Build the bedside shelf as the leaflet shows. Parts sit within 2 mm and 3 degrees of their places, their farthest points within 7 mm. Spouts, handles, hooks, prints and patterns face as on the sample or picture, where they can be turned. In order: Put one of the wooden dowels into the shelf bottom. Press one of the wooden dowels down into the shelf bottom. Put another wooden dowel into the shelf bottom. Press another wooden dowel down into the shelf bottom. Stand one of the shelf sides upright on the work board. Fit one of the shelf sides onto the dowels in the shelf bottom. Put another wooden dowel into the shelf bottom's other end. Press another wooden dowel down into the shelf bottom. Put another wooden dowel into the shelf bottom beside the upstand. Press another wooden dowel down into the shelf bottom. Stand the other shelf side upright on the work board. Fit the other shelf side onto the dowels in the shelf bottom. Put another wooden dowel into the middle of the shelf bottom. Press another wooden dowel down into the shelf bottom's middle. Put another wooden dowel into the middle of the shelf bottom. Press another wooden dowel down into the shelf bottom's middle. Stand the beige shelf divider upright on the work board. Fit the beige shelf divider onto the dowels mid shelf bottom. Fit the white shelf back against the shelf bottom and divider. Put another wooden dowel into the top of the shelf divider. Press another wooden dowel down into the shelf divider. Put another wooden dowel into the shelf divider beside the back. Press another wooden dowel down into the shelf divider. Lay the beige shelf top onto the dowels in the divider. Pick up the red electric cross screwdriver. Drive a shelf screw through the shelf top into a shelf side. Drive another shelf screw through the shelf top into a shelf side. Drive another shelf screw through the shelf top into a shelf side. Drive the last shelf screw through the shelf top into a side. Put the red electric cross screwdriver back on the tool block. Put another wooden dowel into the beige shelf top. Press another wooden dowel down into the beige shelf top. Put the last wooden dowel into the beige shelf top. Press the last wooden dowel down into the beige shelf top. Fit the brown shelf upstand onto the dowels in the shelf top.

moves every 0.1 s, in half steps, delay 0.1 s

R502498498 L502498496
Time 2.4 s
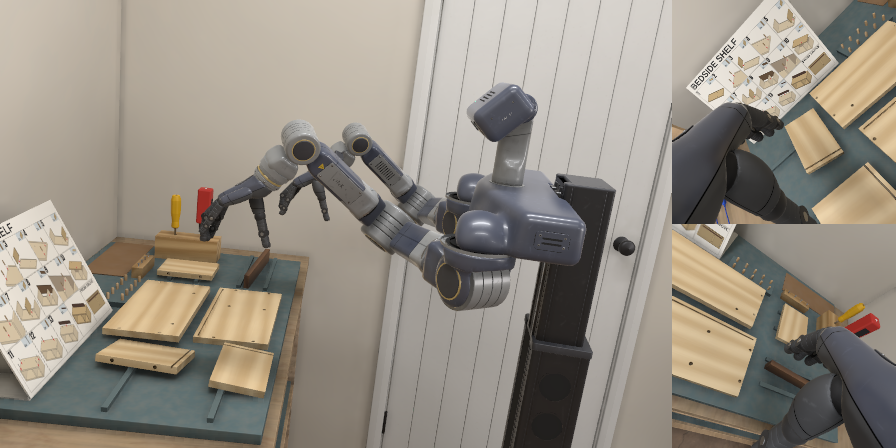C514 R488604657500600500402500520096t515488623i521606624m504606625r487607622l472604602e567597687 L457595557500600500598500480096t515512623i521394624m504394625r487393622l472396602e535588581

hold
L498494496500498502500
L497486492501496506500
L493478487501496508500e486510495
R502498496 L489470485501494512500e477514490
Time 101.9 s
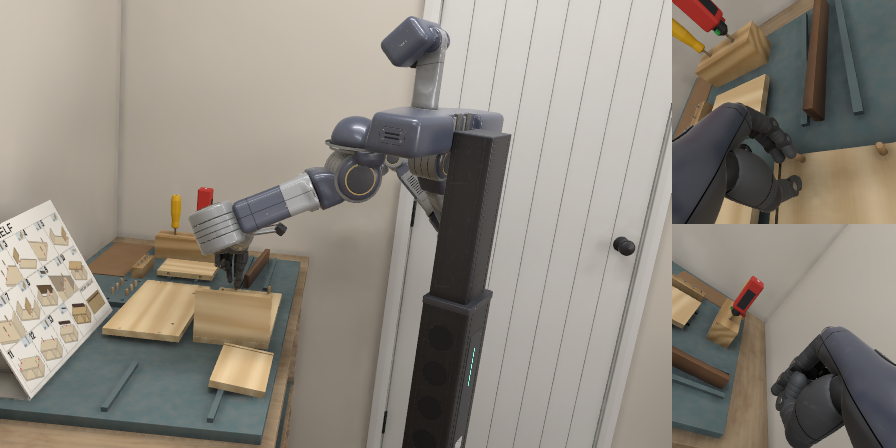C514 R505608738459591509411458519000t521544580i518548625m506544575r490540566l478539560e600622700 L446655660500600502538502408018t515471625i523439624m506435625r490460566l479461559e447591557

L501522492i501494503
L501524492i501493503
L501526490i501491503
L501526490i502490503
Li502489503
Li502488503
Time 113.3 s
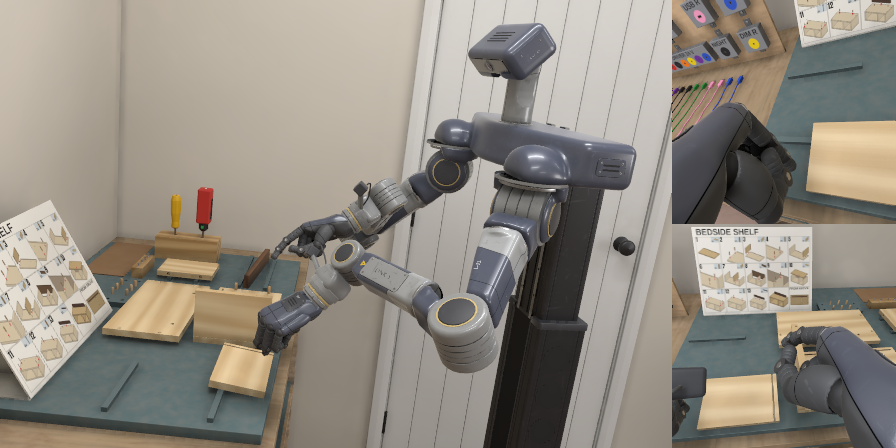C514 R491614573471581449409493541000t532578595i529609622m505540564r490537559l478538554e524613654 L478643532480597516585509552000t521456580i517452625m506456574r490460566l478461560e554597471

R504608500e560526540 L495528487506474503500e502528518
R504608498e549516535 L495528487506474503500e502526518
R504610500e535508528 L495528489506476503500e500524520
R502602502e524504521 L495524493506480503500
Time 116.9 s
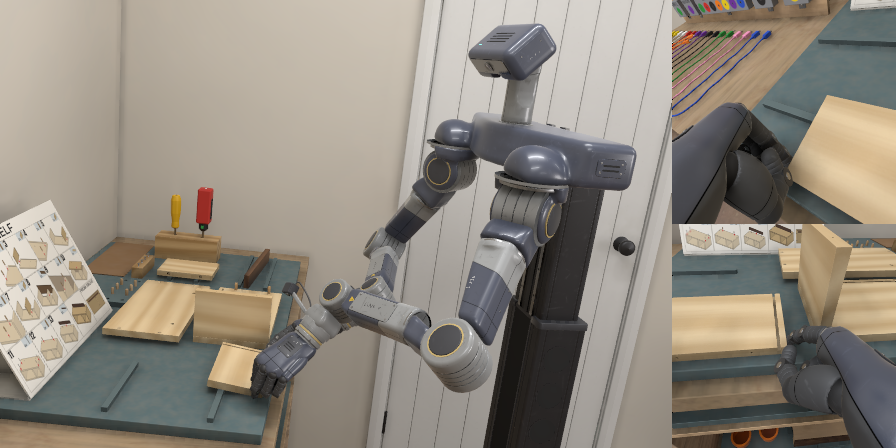C514 R491667570470581449409492541000t532578595i527614620m505540564r490537559l478538554e544624662 L476663531471595515563507577000t521456580i516447626m506456574r490460566l478461560e556612482

R505480494 L502480504i501507498
R504462496i505492503e488492503 L502464504i502510497e489486493
R505450494i505493502e486492503 L503450506i502510497e485482492
R505442494i505492502e488494499 L503442508i502510496e484482494
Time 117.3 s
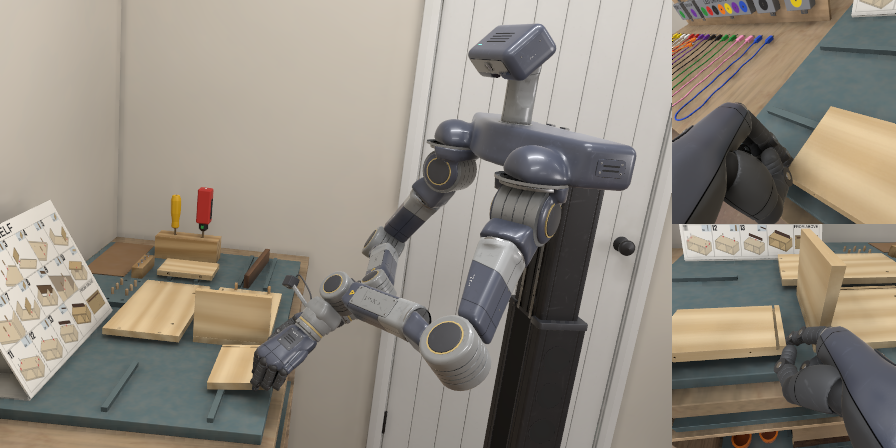C514 R491661570470581449409492542000t532578595i527612621m505540564r490537559l478538554e543623662 L476658530471595515563507578000t521456580i517449626m506456574r490460566l478461560e555610481

R505440494i505493502e488496497 L503442508i502511496e484484496
R505442492498496498500e488496495 L503444508500502496500e482482498
R505448492499496494500i506493502e487498491 L503450508501502492500e476480500
R503458494500496484500e485498488 L501464508502502484500i501511496
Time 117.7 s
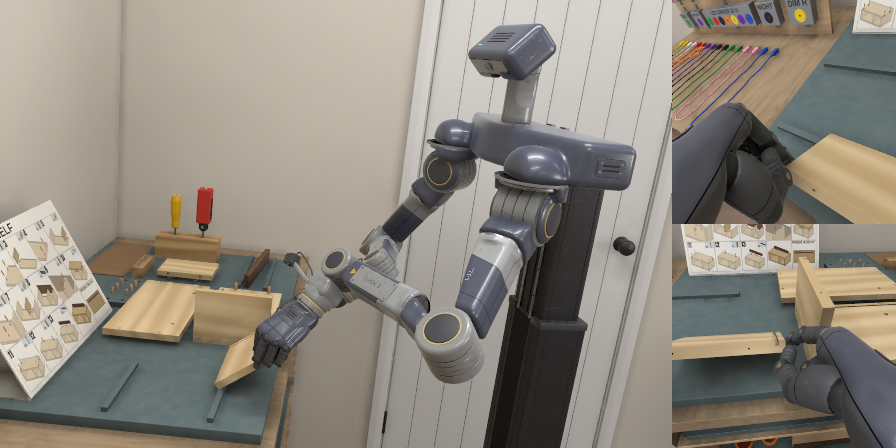C514 R491650570471581449410494542000t532578595i528611621m505540564r490537559l478538554e542622662 L476646530473595515563506578000t521456580i517449626m506456574r490460566l478461560e552607479

R503466494498494476500 L497478508500502478500i501512496
R503470492499494472500 L497486510501502472500i502513495
R501472494499494472500 L497490510501502470500i502513495
R501472492497494472500 L497490510501502470500i502511496
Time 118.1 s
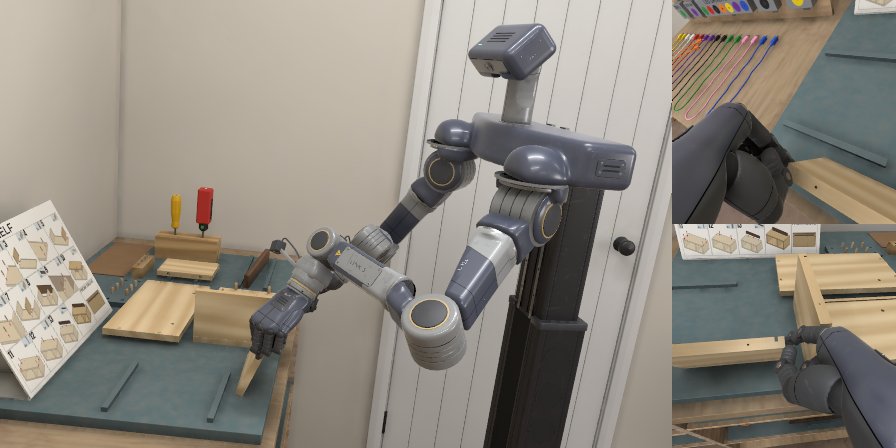C514 R491643571486585449410511543000t532578595i529611621m505540564r490537559l478538554e539622659 L475642530490598515563495578000t521456580i517451625m506456574r490460566l478461560e545602481

R501474490497494472500 L497490512501502470500
R497476492499494474500 L493490511501502474500
R489480491498494480500i505492503 L487492511500502478500
R479486492497494488500i505491503 L477494512
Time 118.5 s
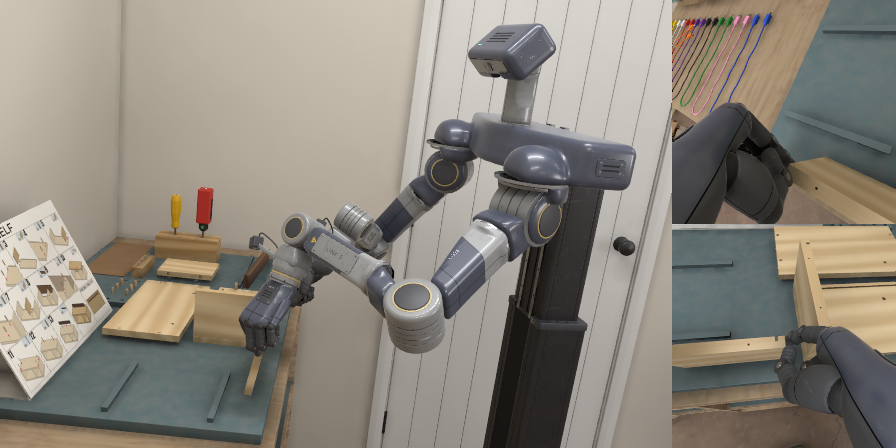C514 R490638571503585448415529543000t532578595i529611621m505540564r490537559l478538554e532620654 L474641530510598514560482578000t521456580i517452625m506456574r490460566l478461560e538598485

R475494493e478482500 L473496511502502496500e476482516
R483500492 L481500510
R493504491i505490503 L491504509i502511496
R503506490i505489503 L499506510
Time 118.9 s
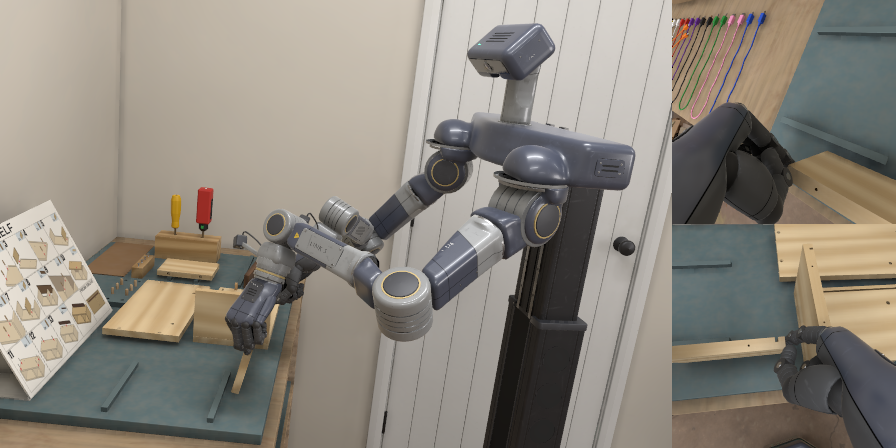C514 R485638571506585448416532543000t532578595i529611621m505540564r490537559l478538554e528617654 L469641530514598514559480578000t521456580i517452625m506456574r490460566l478461560e533595488

R505504490 L503506510
hold
hold
R509498491 L507498511
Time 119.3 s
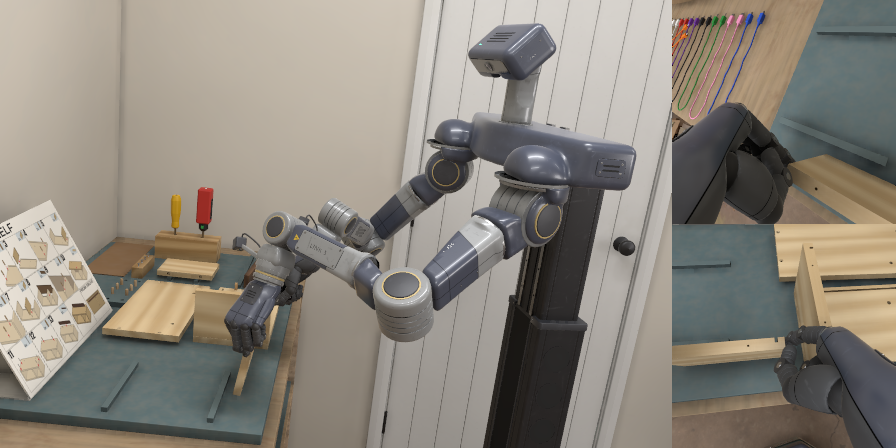C514 R484639571506585448416532543000t532578595i528610621m505540564r490537559l478538554e529617654 L469642530514598514560480578000t521456580i518452625m506456574r490460566l478461560e533595488

R515496489 L511496509
R521498490 L517498510
R521500490 L519500510i501512495
R509502491 L507502511
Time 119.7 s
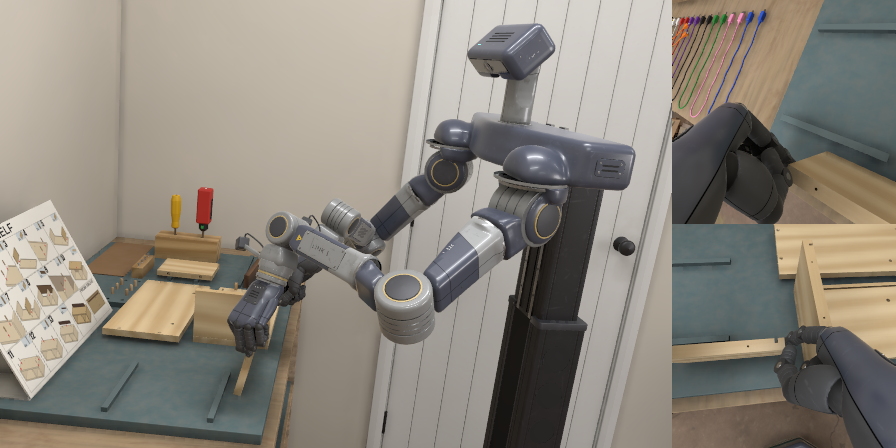C514 R486639571506585448416532543000t532578595i528610621m505540564r490537559l478538554e529618654 L471642530514598514560480578000t521456580i518451625m506456574r490460566l478461560e534596488

R495502491 L493504511
R489502491 L487502511
R491502491 L489502511
R499502490498492500500 L495502512
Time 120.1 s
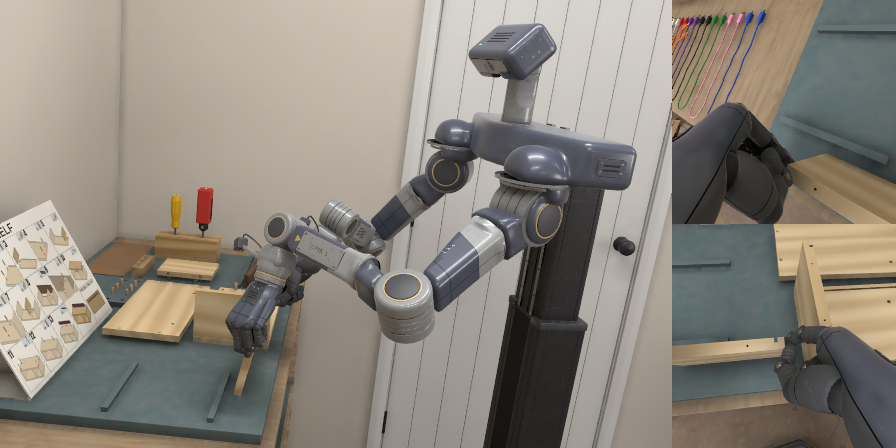C514 R484639571505585448416532543000t532578595i529609621m505540564r490537559l478538554e529618654 L469642530514598514560480578000t521456580i517452625m506456574r490460566l478461560e534596488

hold
hold
R505502490 L501502510
R501504490 L499504512i502512495
R495504489 L493504511
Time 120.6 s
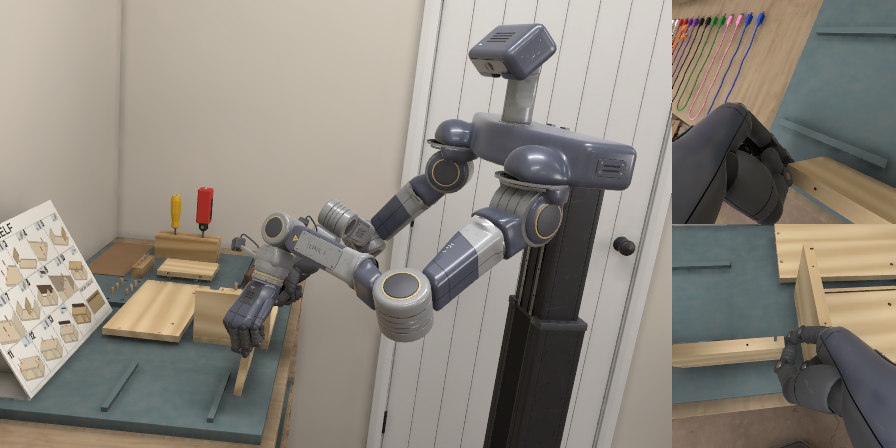C514 R484639571505585448415531543000t532578595i529609621m505540564r490537559l478538554e529618654 L468642530514598514560480578000t521456580i517452625m506456574r490460566l478461560e533595489

R491504489 L489504511
R493502489 L491502511
R497502490 L495502512
L499502512
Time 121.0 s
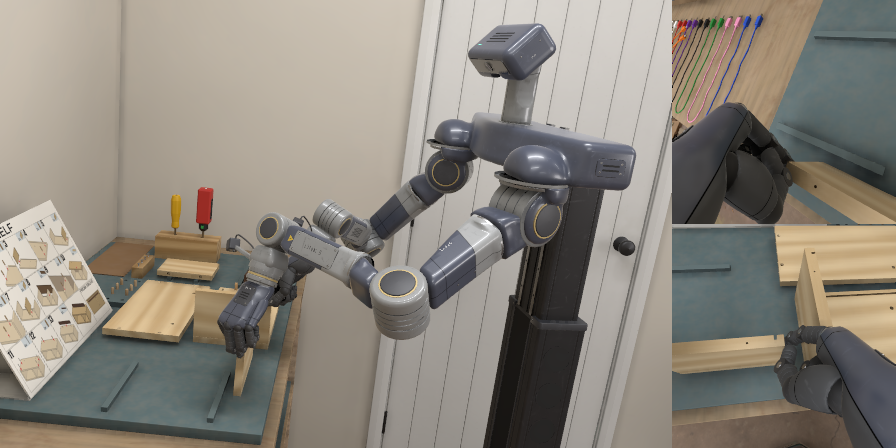C514 R481640571505585448415531543000t532578595i529609621m505540564r490537559l478538554e528617654 L466643530514598514560480578000t521456580i517452625m506456574r490460566l478461560e532595490

hold
hold
R507502491i504492503 L503500510
R507502493 L503500508
R506502497 L504500504
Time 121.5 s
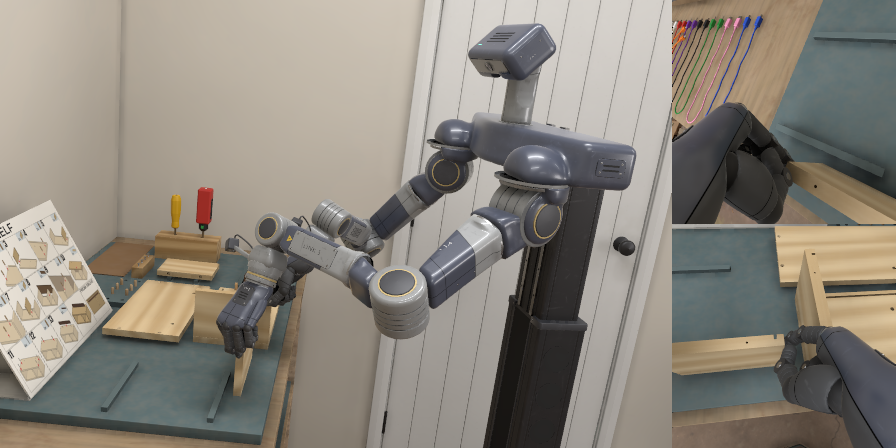C514 R481640571505585448415531543000t532578595i530610621m505540564r490537559l478538554e528617654 L465643530514598514560480578000t521456580i517452625m506456574r490460566l478461560e532595490

R508502499 L502500502
R508502501i503493502e499496508 L502500500
R506500501i502494502 L502500498
R506500505 L503498494
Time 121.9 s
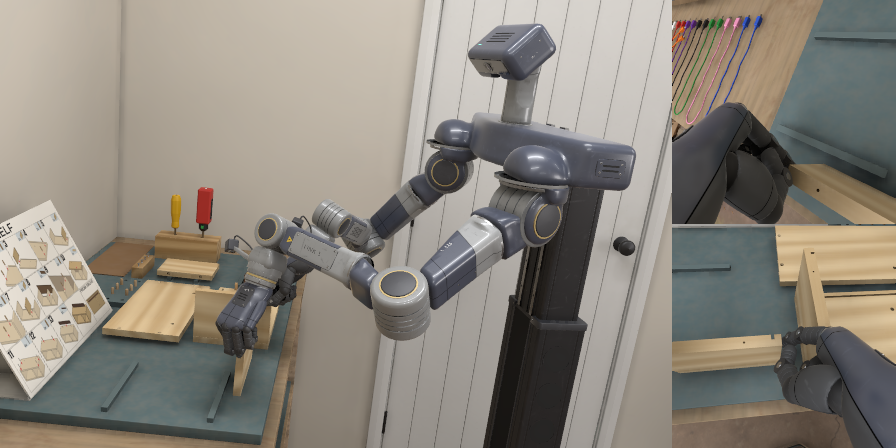C514 R481640572506585448415531542000t532578595i532607622m505540564r490537559l478538554e529617655 L465643529514598515560480577000t521456580i518456623m506456574r490460566l478461560e532595490

R505500507i501494501 L503496490i501506497
R505496509i501497500 L503490490i501505497e501490492
R505490511 L503480490i500503499e497484492
R503478508i498503499 L503464494i499499501
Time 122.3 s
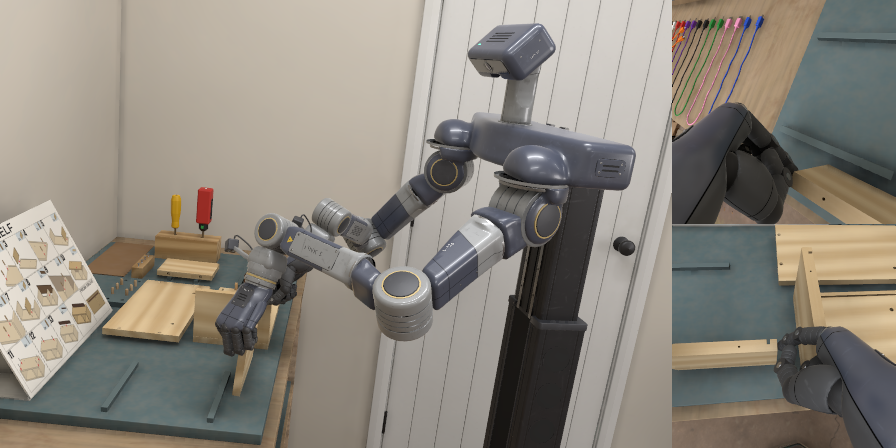C514 R481639574507585448414532540000t532578595i533602623m505540564r490537559l478538554e530617656 L465642527514598515560479577000t521456580i519462620m506456574r490460566l478461560e533595488

R501464506i497506498 L502452498i498493503
R502446502i497506498 L502450500i499497501
R502434500i498505499 L502458500i499496502
R502440500e464468494 L502476500i499496502
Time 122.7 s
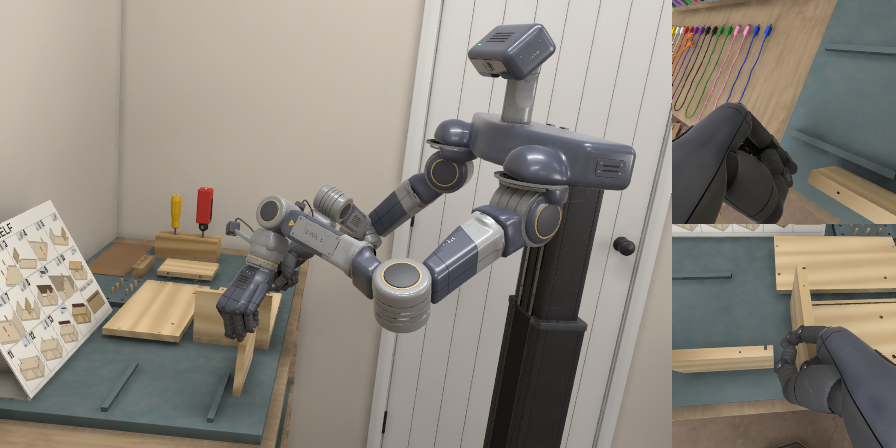C514 R482630575507585448414532540000t532578595i530608621m505540564r490537559l478538554e527615656 L465632526514598515560480577000t521456580i518456623m506456574r490460566l478461560e532591487

R502456500e472474497 L502492502i500498501
R502476500 Li500499500
hold
hold
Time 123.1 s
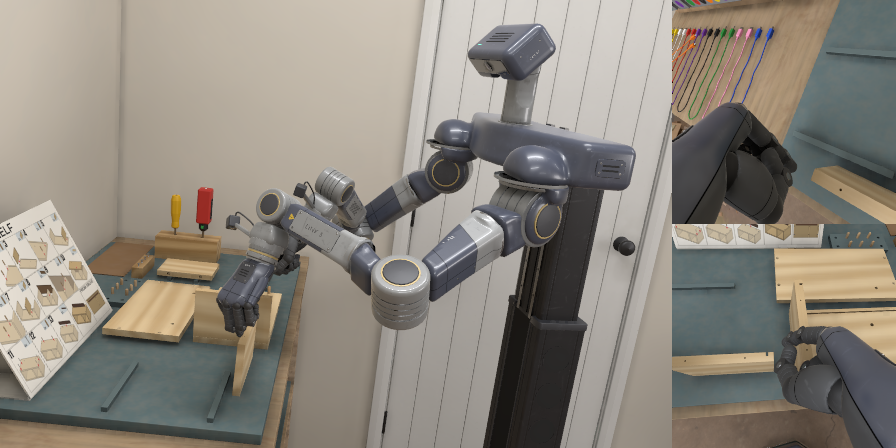C514 R481622575507585448414532540000t532578595i529610622m505540564r490537559l478538554e521610655 L465630526514598515560479577000t521456580i518453624m506456574r490460566l478461560e531589487

Li499500500
Li500502500
Li500501500
Li500499500
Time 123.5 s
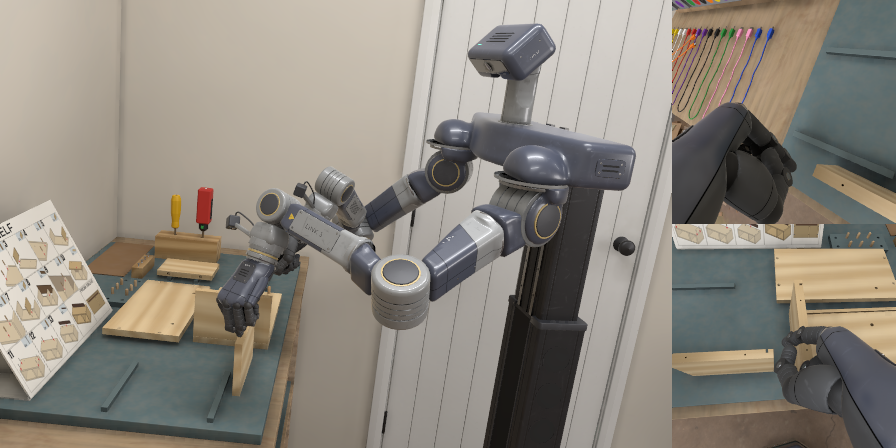C514 R481622575507585448414532540000t532578595i529610622m505540564r490537559l478538554e521610655 L465630526514598515560479577000t521456580i517453624m506456574r490460566l478461560e531589487

hold
R502500500
Li500498501
Li500498501
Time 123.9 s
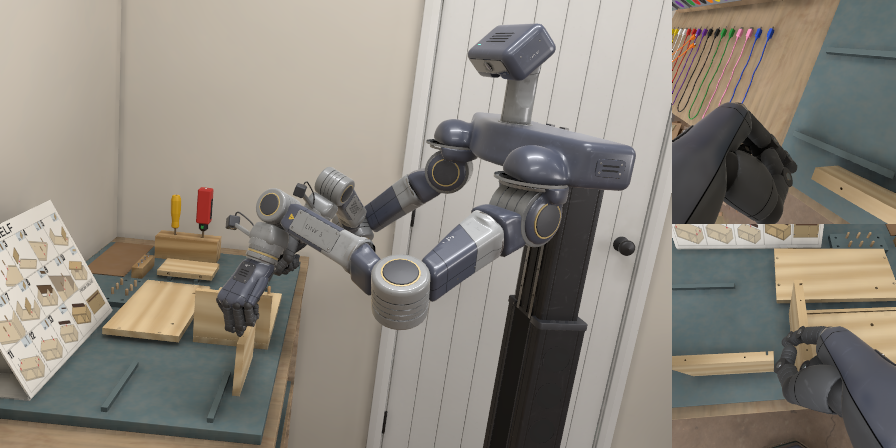C514 R481623575507585448414532540000t532578595i529610622m505540564r490537559l478538554e521610655 L465630526514598515560479577000t521456580i518454624m506456574r490460566l478461560e531589487

hold
Rt500498502
Rt499485515i498499501m500498511
Rt494456530i496497502m500510540r500500501l500500501
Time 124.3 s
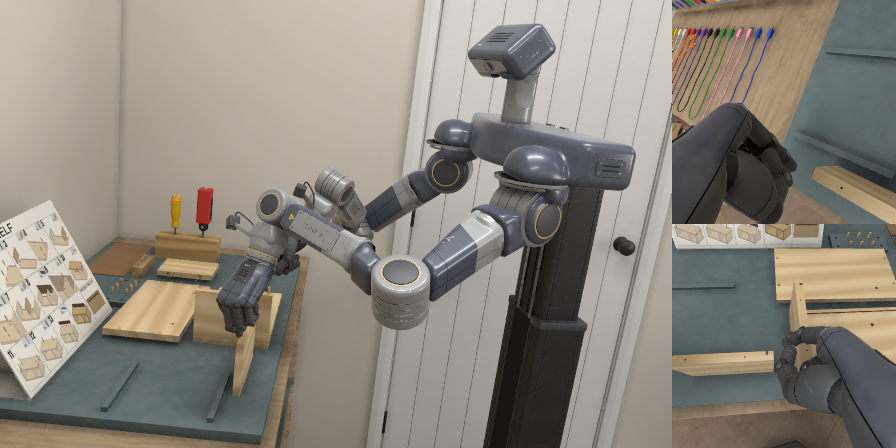C514 R481623575507585448414532540000t532577596i529610622m505540564r490537559l478538554e521610655 L465630526514598515560479577000t521456580i518452625m506456574r490460566l478461560e531589487

Rt489430529i496495503m500541557r500501503l500501503
Rt487428514i497496502m501565547r500502506l501500503
Rt488451500i498498501m501556522l501501504
Rt492474495r500502504
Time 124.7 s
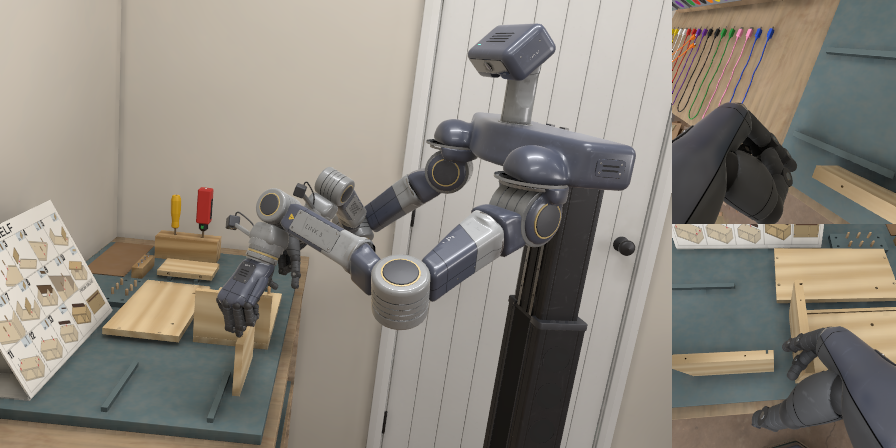C514 R481623575507585448414532540076t521505627i524606624m506587625r490539563l479538557e521610655 L465630526514598515560479577000t521456580i518452625m506456574r490460566l478461560e531589487

Rm501511499r500501501l500501502
Rr500501501
hold
Rt500509501i500495501m500494500 L504498498500502500500
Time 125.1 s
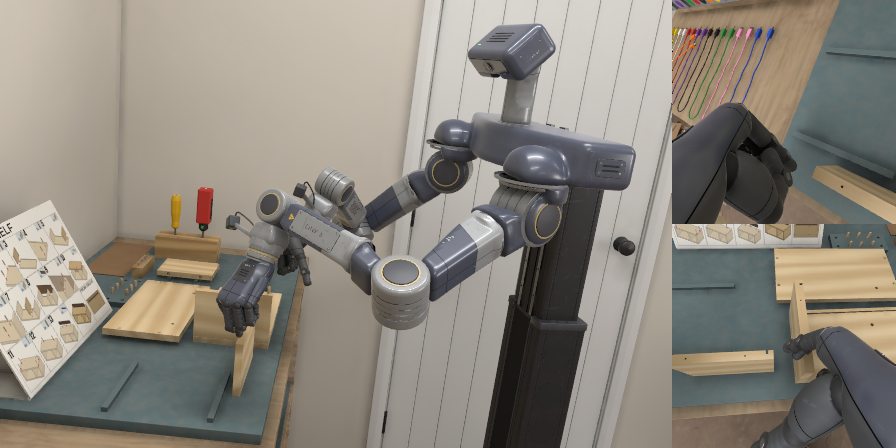C514 R481623575507585448414532540096t515488623i524606624m507606625r490540566l479539559e521610655 L465630526514598515560479577000t521456580i518452625m506456574r490460566l478461560e531589487

Rt500517501i500488501m500487500 L507496495500504502500
R500498496502498502500i500487501m500487500 L513494491498508504500
R497498492506494503500t500512500i500489500m500488500 L520488484497514510500
R493498487510492503500t500514500i500489500m500488500 L529484475497522514500e537500455
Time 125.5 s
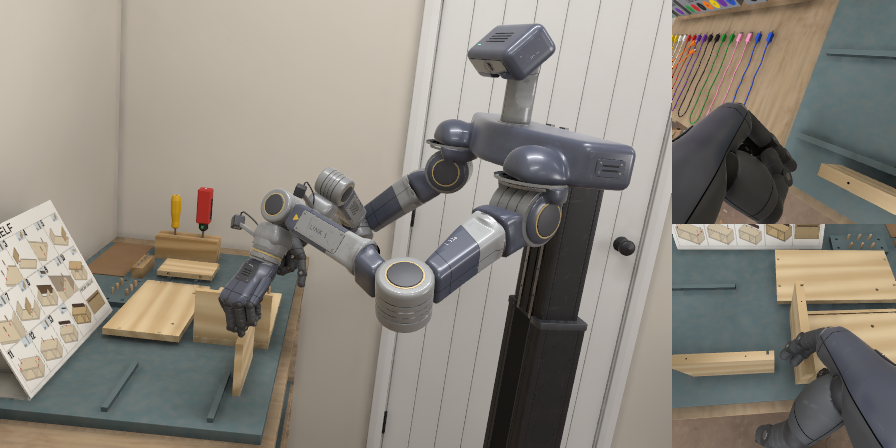C514 R481623574507585449414531540074t515504624i523593626m507593625r490540566l479539560e521610655 L467630525513598513564482574000t521456580i518452625m506456574r490460566l478461560e533590485

R490498481512490505500t500515500i500489500m500488500 L537480470494528516500
R488498477514488505500t500513500i500489500m500488500 L542476464494530518500
R486498475516486506500t500503500i500489500m500488500 L542476464494530518500
R484498474515486508500t500502500i500495500m500495500 L542478464494532519500
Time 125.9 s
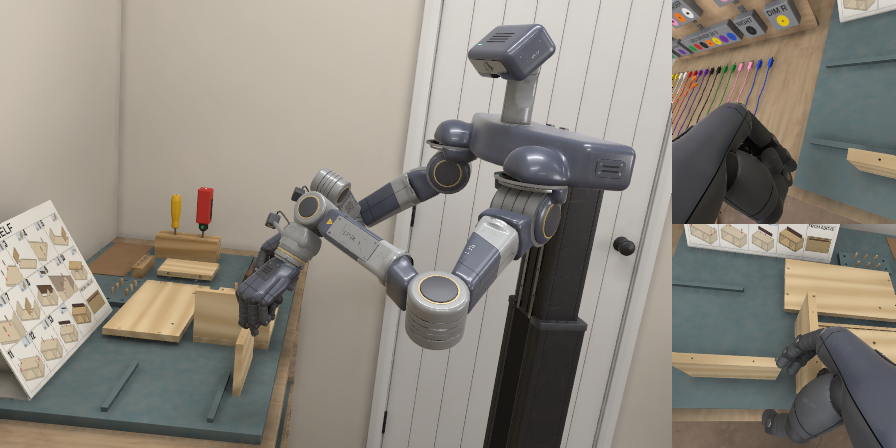C514 R478623570508590458410525535044t515520624i523580626m507579625r490540566l479539560e516606651 L474625518502600508580494560000t521456580i518452625m506456574r490460566l478461560e544591474

R483498474517484508500t500501500i500494500m500496500 L542478464494532519500
R484498474517484508500t500505499i500497499 L540476464494532518500e591502457
R485498472517484508500t501518496i499490498m499491498r500500498l500501498 L540476464494532518500e596498461
R483500474517484508500t500505499i500496499m500497499r499500500l501500500 L542476464494530519500e606502468
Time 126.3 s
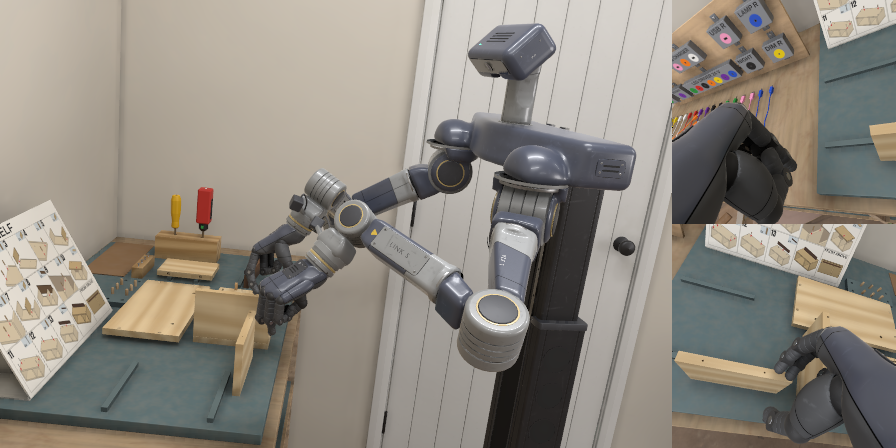C514 R474623565507595471405516526035t515522624i523572625m507573625r490540566l479539560e510599645 L482620509489599504592508539000t521456580i518452625m506456574r490460566l478461560e562592464

R483506474517484508500t501512497i500493499m500493498r500500498l500500498 L542478464494530519500
R484512474515484508500t499490502i501504501m500504501r500500501l500500501 L542478464494532518500
R484522474516486506500r500500501l500500501 L542478464494532518500
R484528474517486508500e491486471 L542478464494532518500
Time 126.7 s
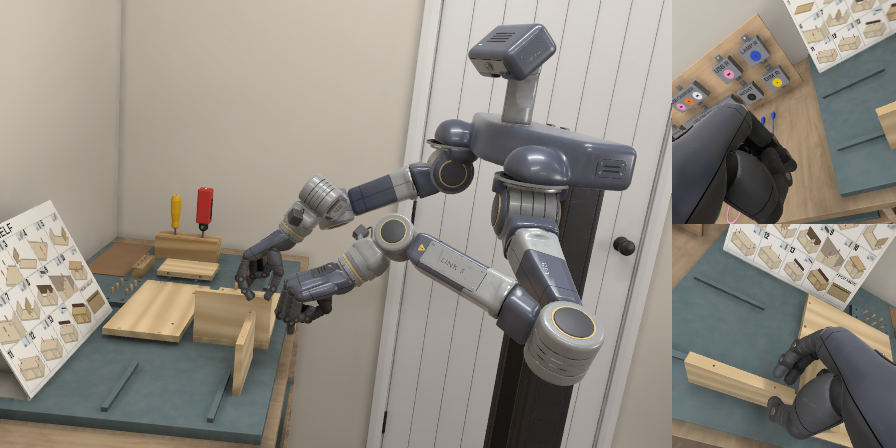C514 R470625559505599484402508516025t515529623i524568625m506569624r490540565l478539559e506594639 L490615501476597503596523515000t521456580i518452625m506456574r490460566l478461560e587593459

R486532478515486508500e493486473 L540478462494532518500
R488532481514488505500 L540478464496532518500
R489528485510490505500 L535480469496528518500
R493522489508492505500 L531482475496522516500
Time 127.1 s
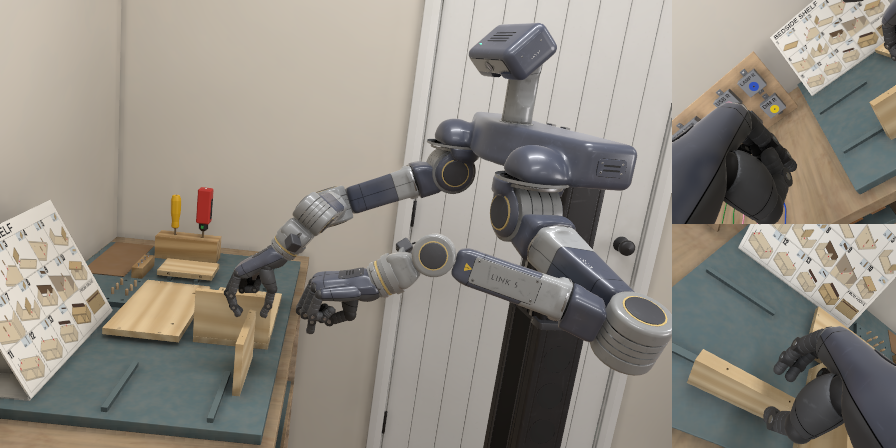C514 R467632554502600496400502507035t515521624i524572625m506572625r490540566l479539560e505592632 L499611493465593507593536492000t521456580i518452625m506456574r490460566l478461560e611587461

R497516494506494503500 L522488482497516510500e537472508
R498510498 L511492489497510506500
hold
R502500502
